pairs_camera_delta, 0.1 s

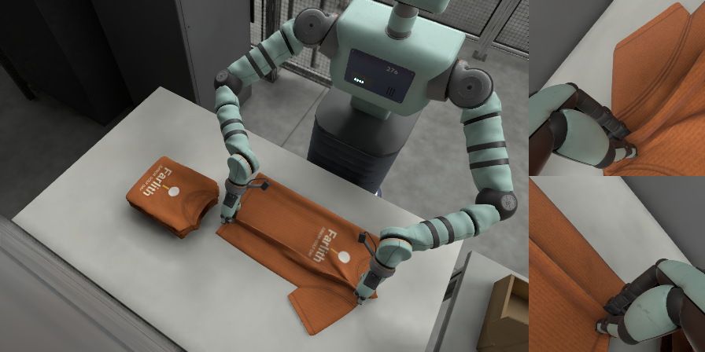R -101 135 1111, -1 53 85, -52 72 -46, 0, tips 14 30 105, 18 42 106, 4 43 105. L 262 327 998, -2 53 85, 52 -72 46, 0, tips 13 -30 105, 18 -42 105, 3 -41 105. Base. Camera 1028, 2 -53 -85

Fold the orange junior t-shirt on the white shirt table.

R: position x=-1 y=+1 z=+2 rotation rx=+0.1 ry=+0.0 rz=+0.0 thumb thumb_x=+5 thumb_y=+40 thumb_z=-25 index index_x=-4 index_y=-27 index_z=-16 middle middle_x=+0 middle_y=-14 middle_z=-8 | L: position x=+0 y=+2 z=+3 rotation rx=+0.0 ry=+0.1 rz=-0.1 thumb thumb_x=+6 thumb_y=-40 thumb_z=-25 index index_x=-3 index_y=+26 index_z=-16 middle middle_x=+2 middle_y=+13 middle_z=-8 | base forward=+0 left=+0 turn_left=+0.0
